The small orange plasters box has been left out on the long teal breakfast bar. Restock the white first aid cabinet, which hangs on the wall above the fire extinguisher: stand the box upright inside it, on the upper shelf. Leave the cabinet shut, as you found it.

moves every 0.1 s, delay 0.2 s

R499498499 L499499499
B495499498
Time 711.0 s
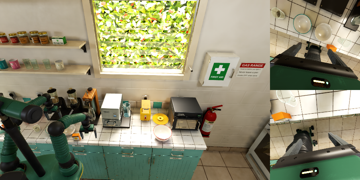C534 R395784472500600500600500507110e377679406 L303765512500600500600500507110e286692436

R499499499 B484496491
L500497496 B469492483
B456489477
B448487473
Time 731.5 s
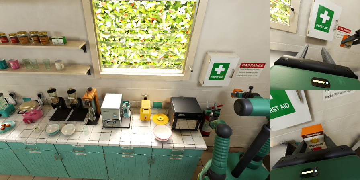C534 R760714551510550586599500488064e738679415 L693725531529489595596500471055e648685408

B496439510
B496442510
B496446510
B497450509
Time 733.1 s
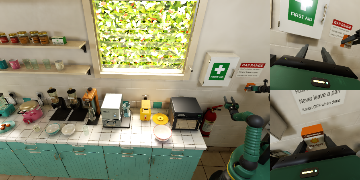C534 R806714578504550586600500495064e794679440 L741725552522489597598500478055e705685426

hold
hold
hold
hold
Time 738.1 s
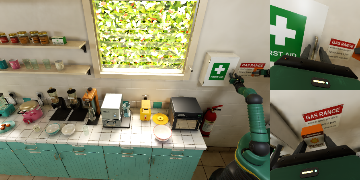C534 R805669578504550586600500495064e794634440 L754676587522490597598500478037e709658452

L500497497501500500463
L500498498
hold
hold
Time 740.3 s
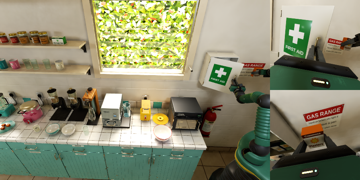C534 R804669577504550586600500495064e793634440 L735676551524489597597501476010e702640424

R471490495 L448497474
R469491496500502499500 L451497481500498499500
R470491496500502500500 L457497486
R474492497500502500500 L468497492
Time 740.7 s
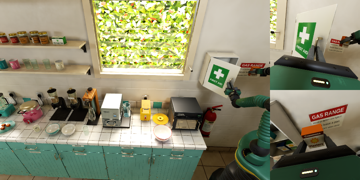C534 R793666576506550587600500493064e792634439 L716676538524489597597501476010e702636411

R479493497 L479497496
R485495498 L489497499
R490496498
R495497499 L498497501
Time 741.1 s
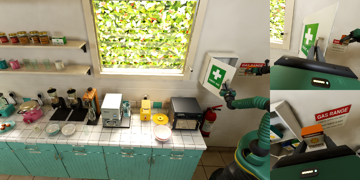C534 R782663574509550586600500490064e790634439 L705676535523489597597501477010e701635408

hold
R500499499500501500500
hold
hold
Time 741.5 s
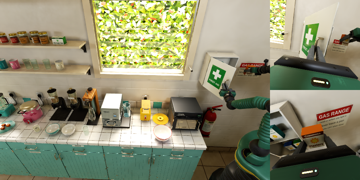C534 R781662574509550586600500490064e790634439 L704676535523489597597501477010e701635408

R494499500
R487499501500499500500
R476499501
R466499501500498500500
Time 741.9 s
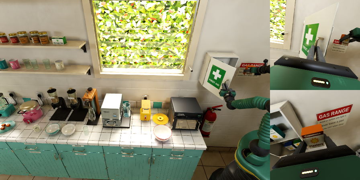C534 R779662574509550586599500490064e790634439 L704676535523489597597501477010e701635408

R456499502500498500500
R451499503500498500500
R452499505501498500500
R456499507501497501500
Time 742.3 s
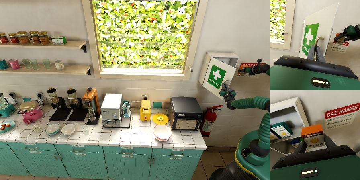C534 R761663576507550586600500492064e789634446 L704676535523489597597501477010e701635408

R466500514
R477500521
R488501529500499500500
R497501534
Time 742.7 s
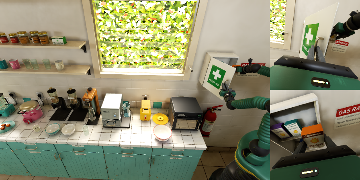C534 R747663580505550586600500495064e787636454 L704676534523490597597501477010e701635408

R502501536
R503500535
R502500531
R501501527
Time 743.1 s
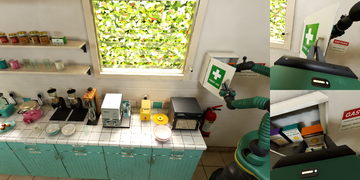C534 R746664597504551586600500495064e784641473 L704676535523490597597501477010e701635407

R501502520
R500504524
R500506525
R500509526
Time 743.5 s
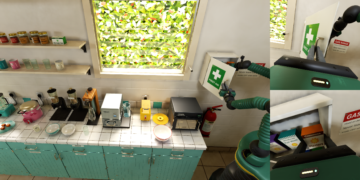C534 R746664601509549587599502489064e781645479 L703676534522490597598501478010e700636409

R503504509499499500500 L503502508500500500500
L503502509
hold
L499502508499499500500
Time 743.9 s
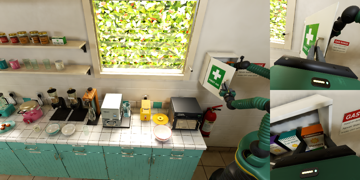C534 R746664601510548587599502488064e781645479 L704676534522490597598501478010e700635409

hold
R503501504
R501501503499498500500
R499501502499496500500
R498501503499496500500
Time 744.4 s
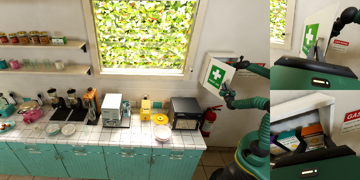C534 R746665602508549587599501490064e781645479 L704676534522489597597501478010e701635409

R498501506499497499500
R499502508
R499502509
R499501509 L497502508
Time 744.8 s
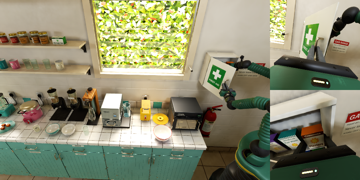C534 R746665603505550587600500494064e782645480 L704676534522489597598501478010e701635408

R499501510
R500501510
R500502510
R500502509
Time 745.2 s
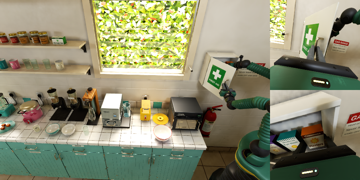C534 R746665605505550586600500494064e781647482 L704676534522489597598501478010e701635408

R500503509
R500503509
R499504508
R499504506
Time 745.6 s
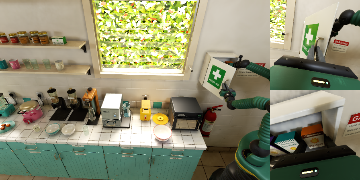C534 R746665607505550587600500494064e781648483 L704676534522489597598501478010e701635408

R499504504
R500505504
R500504504
hold
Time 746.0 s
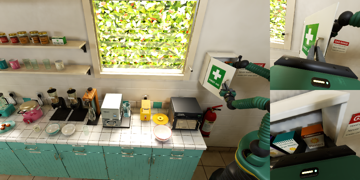C534 R746666608505549587600500494064e781648484 L704676534522490597597501478010e701635408

hold
R499504504
R497504504499500501510
R497504504499500501508
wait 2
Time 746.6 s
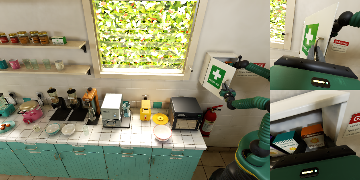C534 R745667608504550587600501495071e780648484 L704676534522490597598501478010e701635409

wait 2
R500501503
R500501501
R499501498
R499501493
